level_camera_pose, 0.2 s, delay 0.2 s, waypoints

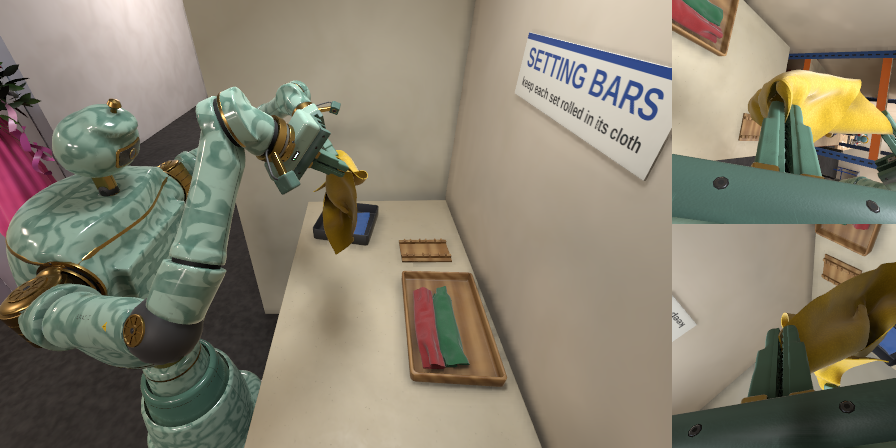R -9 258 546, 69 57 44, -61 79 -7, 2. L -25 323 757, 48 49 -73, -6 -81 -58, 3. Base. Camera 786, -3 57 82, 100 5 0
R498564387569557544439579493002 L494581439548549427494419442003 B500500500

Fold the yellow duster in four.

R498557385573562529441579481000 L495585439546548425489419442001
